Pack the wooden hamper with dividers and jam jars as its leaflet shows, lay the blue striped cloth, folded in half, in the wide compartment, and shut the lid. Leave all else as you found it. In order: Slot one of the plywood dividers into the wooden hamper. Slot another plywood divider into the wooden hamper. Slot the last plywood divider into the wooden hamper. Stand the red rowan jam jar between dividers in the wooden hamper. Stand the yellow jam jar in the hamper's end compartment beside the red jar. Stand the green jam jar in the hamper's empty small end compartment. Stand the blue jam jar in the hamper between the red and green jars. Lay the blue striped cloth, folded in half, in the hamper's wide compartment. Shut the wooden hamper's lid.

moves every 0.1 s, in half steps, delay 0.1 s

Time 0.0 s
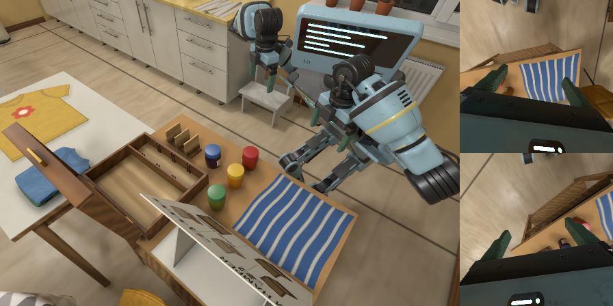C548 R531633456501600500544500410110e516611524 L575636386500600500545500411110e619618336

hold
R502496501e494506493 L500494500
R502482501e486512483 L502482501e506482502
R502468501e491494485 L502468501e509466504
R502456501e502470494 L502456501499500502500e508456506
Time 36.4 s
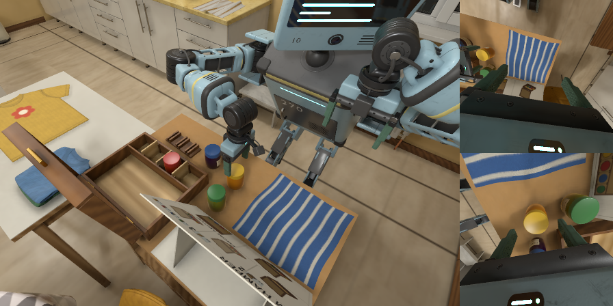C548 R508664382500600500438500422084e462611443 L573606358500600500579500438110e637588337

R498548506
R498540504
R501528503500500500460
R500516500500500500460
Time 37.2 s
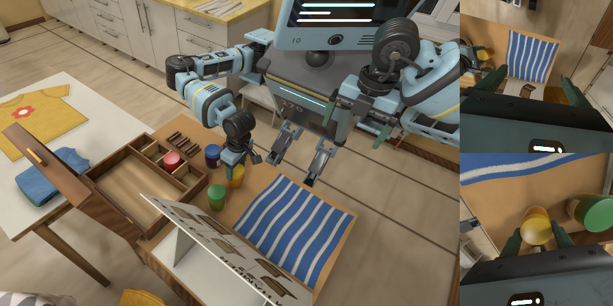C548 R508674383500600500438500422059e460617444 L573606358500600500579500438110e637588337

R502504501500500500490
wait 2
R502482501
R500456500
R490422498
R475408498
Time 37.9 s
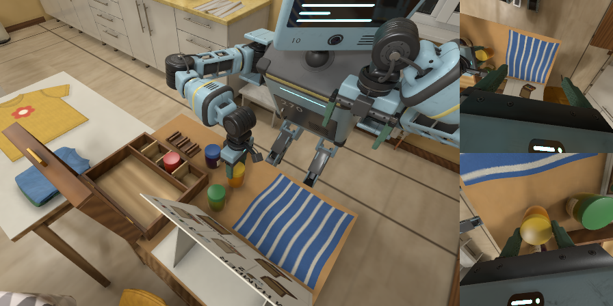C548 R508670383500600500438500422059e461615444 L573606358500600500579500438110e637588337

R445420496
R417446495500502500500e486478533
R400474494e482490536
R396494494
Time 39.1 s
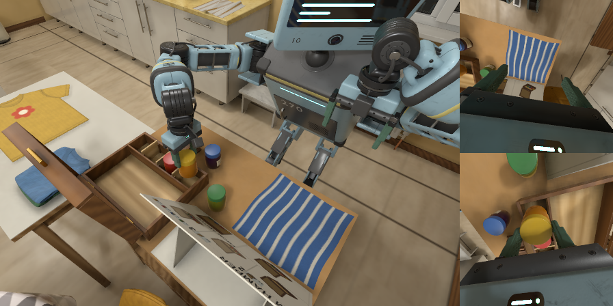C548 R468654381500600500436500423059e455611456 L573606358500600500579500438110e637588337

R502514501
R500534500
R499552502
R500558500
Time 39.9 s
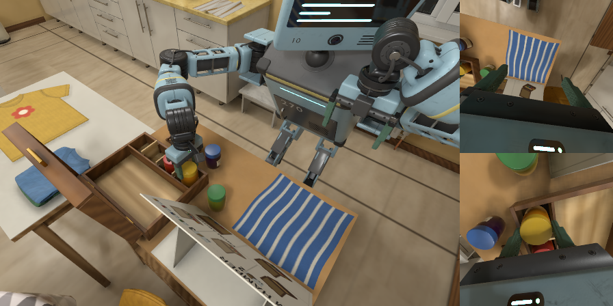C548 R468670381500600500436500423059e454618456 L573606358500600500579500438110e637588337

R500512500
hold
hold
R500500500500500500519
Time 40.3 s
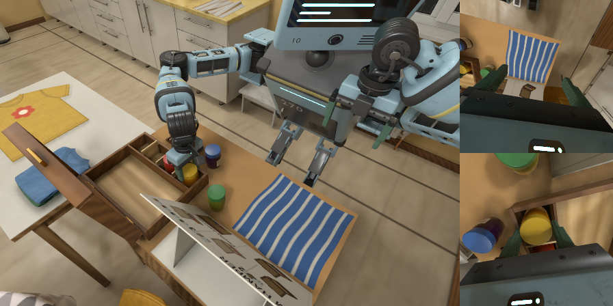C548 R468672381500600500436500423059e453619456 L573606358500600500579500438110e637588337

R502498501
hold
hold
hold
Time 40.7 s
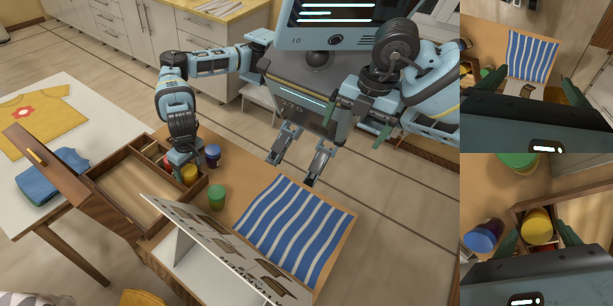C548 R469672381500600500436500423078e453619456 L573606358500600500579500438110e637588337

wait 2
R500480500e501482503
R503458497500500500506
R521446481
R543452462
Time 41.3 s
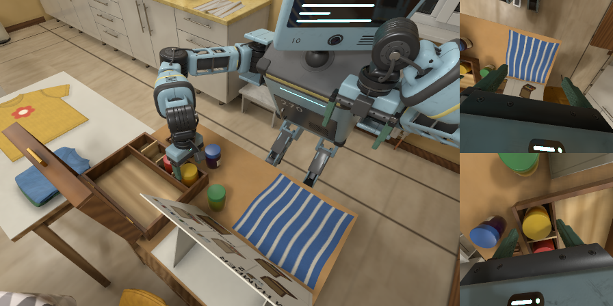C548 R469666381500600500436500423083e454616456 L573606358500600500579500438110e637588337

R561472446500498500500
R569492436
R569504436
R565504441499498502500
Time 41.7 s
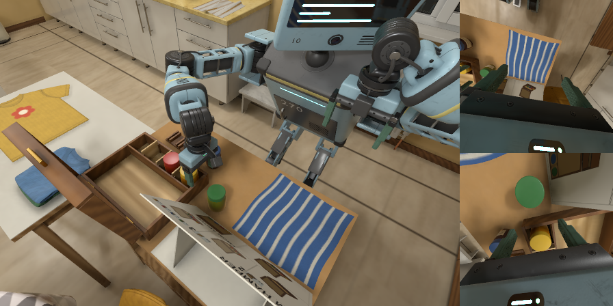C548 R482661369500600500437500422084e461613444 L573606358500600500579500438110e636588337

R550502454
R535502469
R517502486
hold
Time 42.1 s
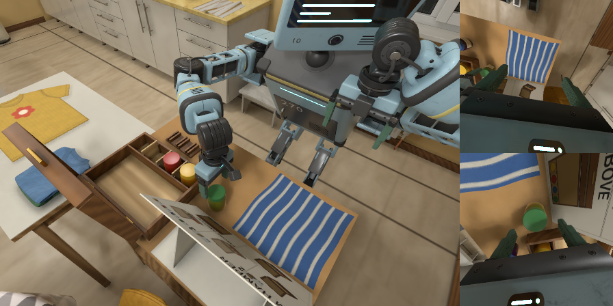C548 R492662360500600500438500422084e469613434 L573606358500600500579500438110e636588337

hold
hold
hold
R498500499
hold
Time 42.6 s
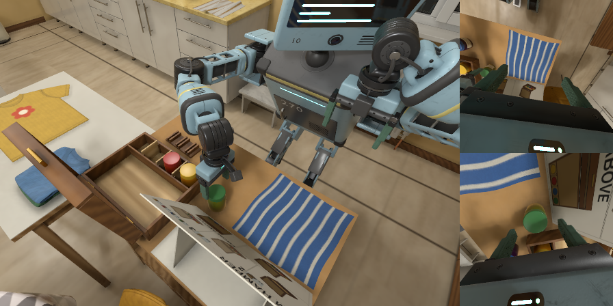C548 R492662360500600500438500422084e469613433 L573606358500600500579500438110e636588337

hold
hold
R500516504
R500532509
R500546509
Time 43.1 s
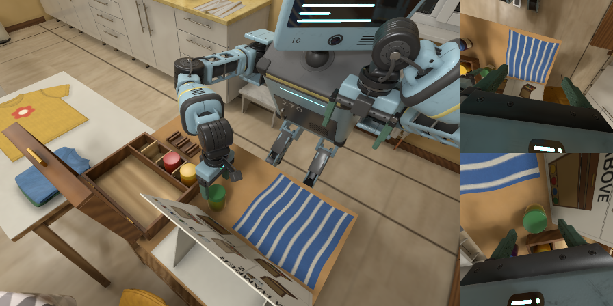C548 R492663360500600500438499422084e469614433 L573606358500600500579500438110e637588337

R502548505
R501540503
R500526500500500500460
R498514499500500500460
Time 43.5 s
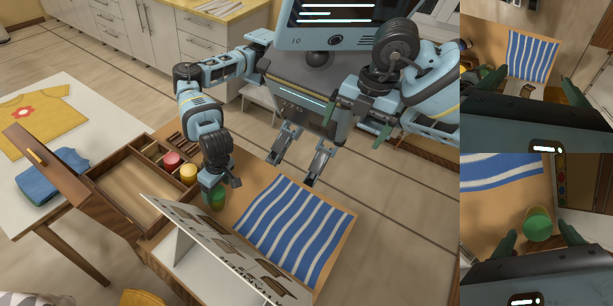C548 R492672362500600500438500422084e467619434 L573606358500600500579500438110e637588337

R500510500500500500460
hold
hold
hold
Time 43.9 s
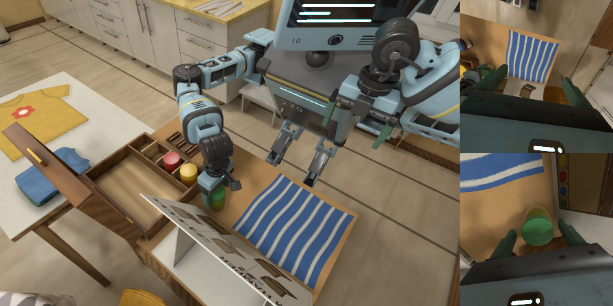C548 R492675362500600500438500422084e467620434 L573606358500600500579500438110e637588337

R500498500500500500460
R500500500501500498460
R500500500500500500490
R500500500500500500490
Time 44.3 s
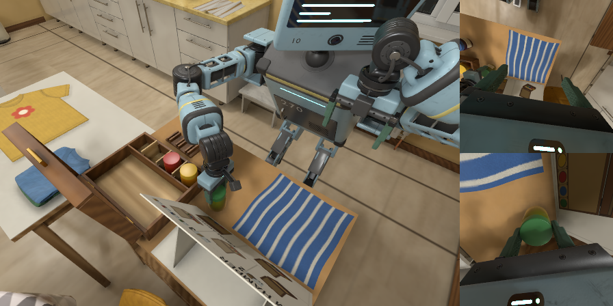C548 R492674361500600500438500422059e467620434 L573606358500600500579500438110e637588337

R500500500500500500490
hold
R500496500
R500476500e503480499
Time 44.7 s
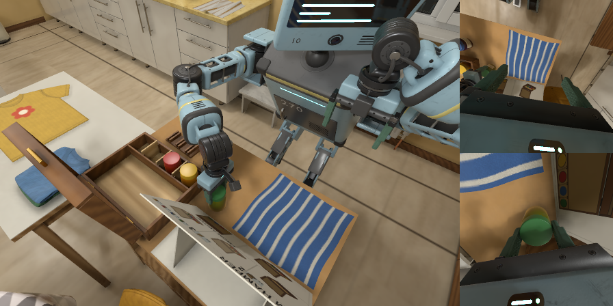C548 R492674361500600500438500422059e467620434 L573606358500600500579500438110e637588337

R500450500
R498420504
R492404508
R471406522
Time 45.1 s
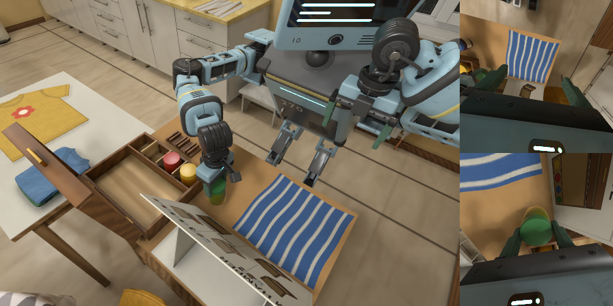C548 R492662362500600500438500422059e468615434 L573606358500600500579500438110e637588337

R450426539
R432456558
R421480566
R418496569
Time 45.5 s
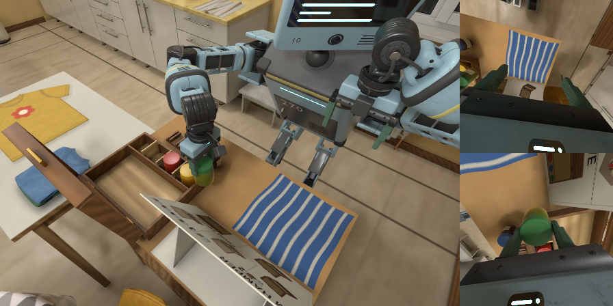C548 R480649371500600500438500422059e463608443 L573606358500600500579500438110e637588337

R418500569502502501500
R419500567e467502571
R419500567e472502571
R418500569e475506574
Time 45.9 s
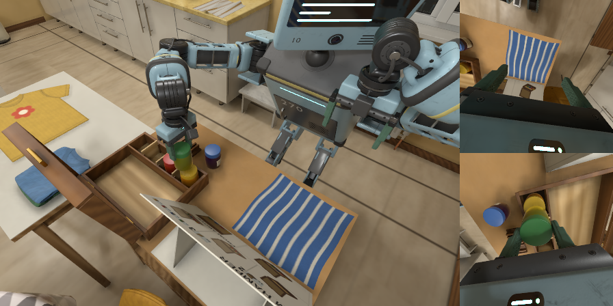C548 R463649386500600500437500422059e454609459 L573606358500600500579500438110e637588337

R416500568e479508569
R416498568
R418500569
R418500569
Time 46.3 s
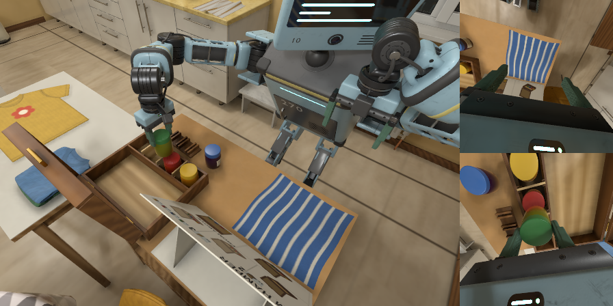C548 R445650401500600500437500422059e449611474 L573606358500600500579500438110e637588337

R419500567
R421500566500502500500
R428502560
R450514544
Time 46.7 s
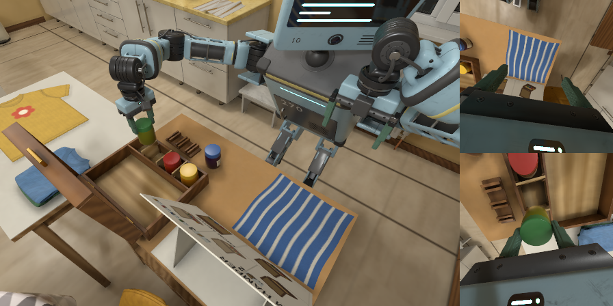C548 R427650415500600499437499423059e447613486 L573606358500600500579500438110e637588337

R475524522
R491518507
hold
hold
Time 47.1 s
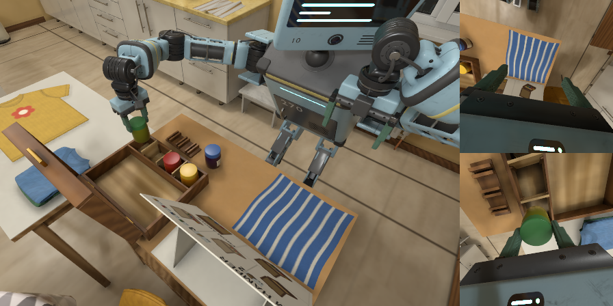C548 R422654419500600500437500423059e447616490 L573606358500600500579500438110e637588337

hold
hold
hold
R503498499
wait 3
R498514495
